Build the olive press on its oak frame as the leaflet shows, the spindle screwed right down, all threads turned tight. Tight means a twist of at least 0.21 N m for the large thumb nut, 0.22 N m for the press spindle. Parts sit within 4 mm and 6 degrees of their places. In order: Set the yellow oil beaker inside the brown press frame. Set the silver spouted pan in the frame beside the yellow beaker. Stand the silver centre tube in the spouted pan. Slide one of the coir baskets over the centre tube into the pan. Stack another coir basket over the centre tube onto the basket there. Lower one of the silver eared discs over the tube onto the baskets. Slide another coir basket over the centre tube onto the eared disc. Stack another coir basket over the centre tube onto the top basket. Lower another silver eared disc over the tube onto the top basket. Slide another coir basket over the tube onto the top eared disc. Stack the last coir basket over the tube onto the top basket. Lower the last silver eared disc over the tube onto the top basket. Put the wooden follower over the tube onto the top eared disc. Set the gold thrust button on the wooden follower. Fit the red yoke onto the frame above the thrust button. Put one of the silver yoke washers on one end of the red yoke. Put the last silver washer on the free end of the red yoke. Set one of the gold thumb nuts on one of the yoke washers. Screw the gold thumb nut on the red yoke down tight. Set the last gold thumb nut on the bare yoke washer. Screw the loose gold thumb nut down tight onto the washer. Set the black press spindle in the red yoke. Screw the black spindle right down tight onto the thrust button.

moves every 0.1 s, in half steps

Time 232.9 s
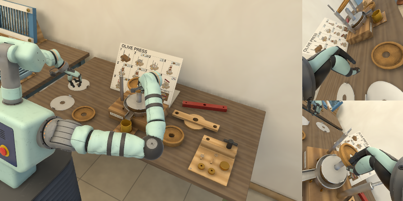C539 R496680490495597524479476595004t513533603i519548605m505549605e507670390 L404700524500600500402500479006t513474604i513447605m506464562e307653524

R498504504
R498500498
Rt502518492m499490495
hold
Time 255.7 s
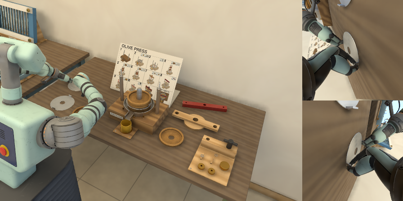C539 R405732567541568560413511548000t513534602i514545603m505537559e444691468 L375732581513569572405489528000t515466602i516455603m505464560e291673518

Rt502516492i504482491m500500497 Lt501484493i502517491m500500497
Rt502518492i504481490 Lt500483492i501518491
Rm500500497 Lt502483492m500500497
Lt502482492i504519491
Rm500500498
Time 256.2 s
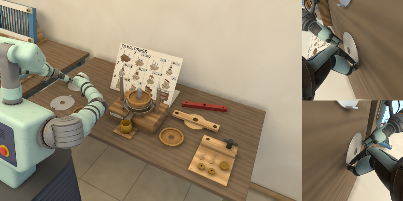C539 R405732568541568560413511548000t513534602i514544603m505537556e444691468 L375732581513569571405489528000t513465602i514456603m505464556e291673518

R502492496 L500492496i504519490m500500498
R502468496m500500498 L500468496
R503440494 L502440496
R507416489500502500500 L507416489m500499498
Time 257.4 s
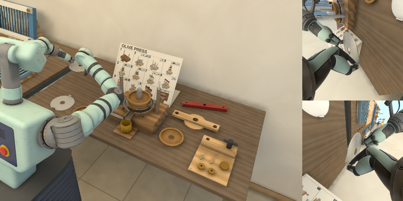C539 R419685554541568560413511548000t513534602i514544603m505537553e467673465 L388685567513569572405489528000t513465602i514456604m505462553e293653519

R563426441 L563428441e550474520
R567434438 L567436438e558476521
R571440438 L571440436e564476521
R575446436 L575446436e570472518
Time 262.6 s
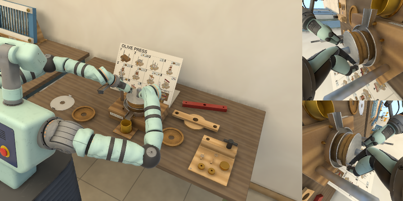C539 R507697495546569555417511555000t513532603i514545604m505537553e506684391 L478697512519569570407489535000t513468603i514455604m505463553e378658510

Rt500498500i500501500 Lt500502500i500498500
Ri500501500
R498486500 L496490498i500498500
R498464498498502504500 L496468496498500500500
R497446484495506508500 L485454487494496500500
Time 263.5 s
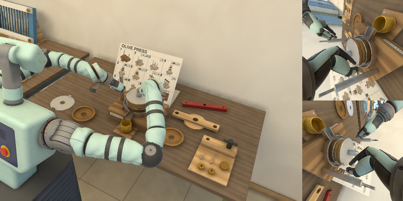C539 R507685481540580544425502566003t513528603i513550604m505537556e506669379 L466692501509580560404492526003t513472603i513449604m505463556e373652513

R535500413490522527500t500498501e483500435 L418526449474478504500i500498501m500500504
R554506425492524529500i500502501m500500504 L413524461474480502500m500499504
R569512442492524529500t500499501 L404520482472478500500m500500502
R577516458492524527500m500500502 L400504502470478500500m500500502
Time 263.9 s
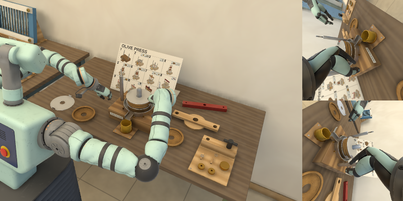C539 R518686465528590533438491578006t512526604i513553605m505537561e502671368 L447697493501590544401495512006t513474604i513447605m505464561e363652519

R576524472494524527500 L402496524472478500500
R567534482496524526500 L405488542472478498500
R545544490498520522500 L412484555472480498500
R524542496499516516500 L417482565474480498500
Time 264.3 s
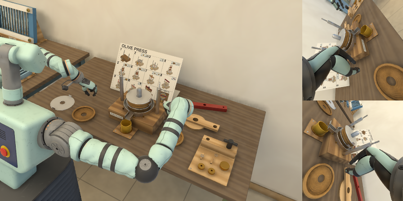C539 R531694460515595527454482587007t512525605i513553606m505537562e502674369 L427696501497597524400497497006t513474604i513447605m505464562e341652526

R508528497 L420484571474478496500
R500510498500504502500 L420488573473480494500
R498502498 L422496573475480494500
L431508566482484495500
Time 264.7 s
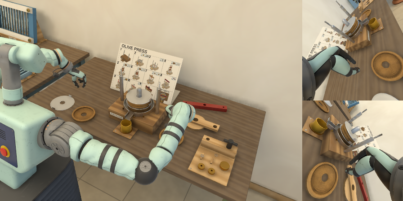C539 R532698460512596527458481589007t512525605i513553606m505537562e502676369 L411694516499600505402499482006t513474604i513447605m505464562e316654527

R498498498 L450526550490492497500
L468532531
L485520513
L494508502
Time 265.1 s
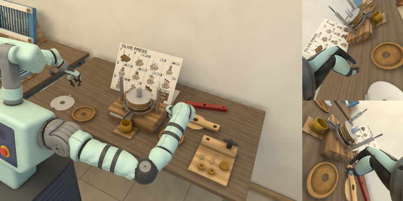C539 R532699460512596526458481589007t512525605i513553606m505537562e502676369 L403700524500600500402500479006t513474604i513447605m505464562e307658525

L498502498
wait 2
L498498500
hold
R496496500
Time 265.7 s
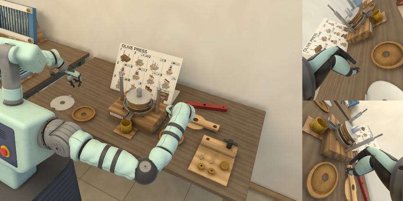C539 R533699460512596526458481589007t512525605i513553606m505537562e502676369 L403701524500600500402500479006t513474604i513447605m505464562e307658525

R492496501
hold
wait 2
Rt500499500i500502500m500500501
Rt500490502i500512502m499501511
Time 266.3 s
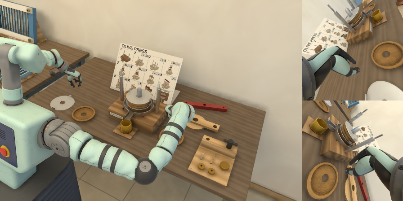C539 R532699461512596526458481589007t512525605i513554606m505537563e502676369 L403701524500600500402500479006t513474604i513447605m505464562e307658525

Rt500478502i502523502m498514531
Rt500469499i505530499m499538539
Rt501473496i505524496m500547529
Ri505514497m502536512
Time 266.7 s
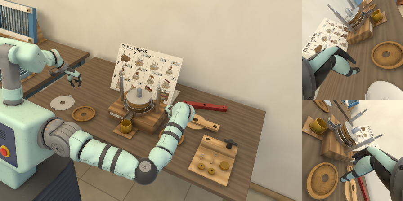C539 R532699461512596526458481589066t512497605i517583606m504568603e502676369 L403701524500600500402500479006t513474604i513447605m505464562e307658525

Rt500492498m502521502
Rm501510500
hold
Ri500498501m500500499
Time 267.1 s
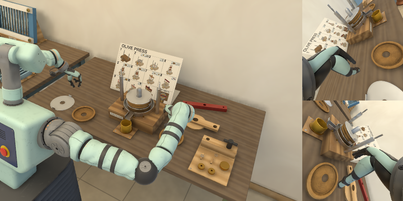C539 R532699461512596526458481589081t512489603i520589604m506589605e502676369 L403701524500600500402500479006t513474604i513447605m505464562e307658525

R502488494500502502500t500506501i500491501m500493500
R507478485498506506500t500512501i500486501m500488500
R516500473497510512500t500513501i500488500m500487500
R525544462495514516500t500513500i500490499m500488500
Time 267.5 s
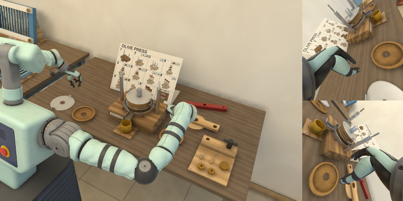C539 R534698457508597525463480591065t513500604i520576605m505578605e502675367 L403700524500600500402500479006t513474604i513447605m505464562e307658525

R529574460495514518500t500512500i500489500m500488500
R527582460495514518500t500513500i500488500m500488500
R519576468497514516500t500512500i500489500m500489500
R510564481499510510500t501507500i500497500m500498500
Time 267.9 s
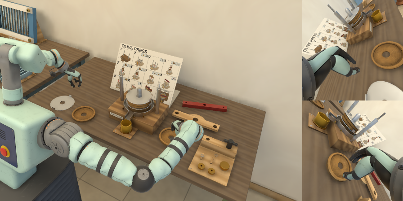C539 R540715449497597522476478594037t512514605i520563605m505563605e499684366 L404701524500600500402500479006t513474604i513447605m505464562e307658525

R501544492498506506500t500499500i500499500m500499500
R498520498t500503500i500498500m500497500
R498504498t500507499i500495499m500495499
R498500498t501519495i499490498m500491497
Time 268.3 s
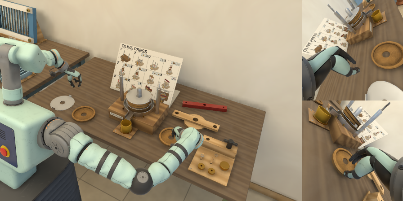C539 R540722448495597522479478595029t513518604i520559605m505560605e499688366 L403701524500600500402500479006t513474604i513447605m505464562e307658525

Rt500502500i500499500m500499500
Rt500495501i501503501m500502501
Ri501505501
hold
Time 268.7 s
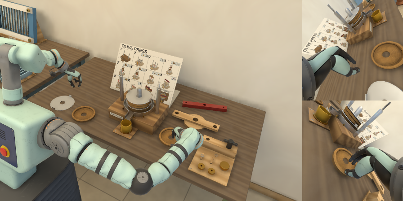C539 R540722448495597522479478595026t513521604i520559605m505559605e499688366 L403701524500600500402500479006t513474604i513447605m505464562e307658525

hold
R496510498500500498500
R498530498t500501500
R498540498t500505500i500496500m500495500
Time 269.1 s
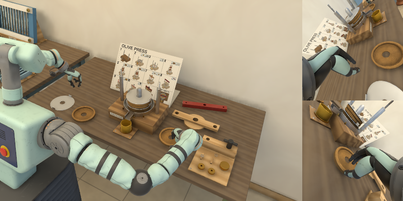C539 R540726448495598522479478595028t513519604i520560605m505560605e498690366 L403701524500600500402500479006t513474604i513447605m505464562e307658525

R498538500
R498526500t500504500i500495500
Rt500504500i500495500m500496500
Rt500502500i500499500m500499500
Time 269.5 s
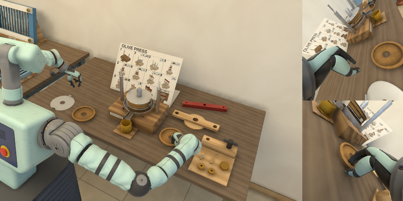C539 R540732448495598522479478595018t513524604i520554605m505554605e497693367 L403700524500600500402500479006t513474604i513447605m505464562e307658525

Rt501509498i499496499m500496499
Rt502516495i499493498m499492497
Rt502521491i498489496m499489495
Rt502517493
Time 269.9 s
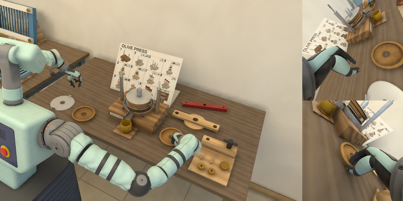C539 R540732448495598522479478595005t514533602i519549604m505550604e497693367 L403701524500600500402500479006t513474604i513447605m505464562e307658525

Ri499492497m500490496
hold
Rt501516493i499491497
R498496498t501517493
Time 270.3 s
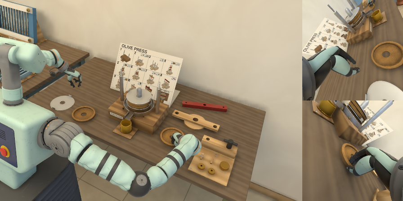C539 R540732448495598522479478595004t514533603i519549604m506549604e497693367 L403701524500600500402500479006t513474604i513447605m505464562e307658525

Rm499490496
R498490498
R496468498
R494442498
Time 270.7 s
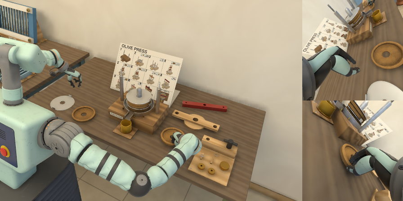C539 R541730448495598522479478595004t514533603i519549604m505549605e497692367 L403701524500600500402500479006t513474604i513447605m505464562e307658525

R486418497500502500500e508448481
R473402494500504500500
R457400489500504500500
R443408489500506500500
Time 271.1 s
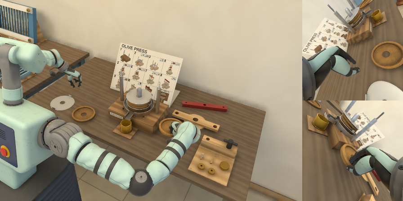C539 R535711447497598521481479596004t514533603i519550604m505549605e498680360 L403701524500600500402500479006t513474604i513447605m505464562e307658525

R431418490502506500500
R421428490502506502500
R415434497502506502500
R412438505
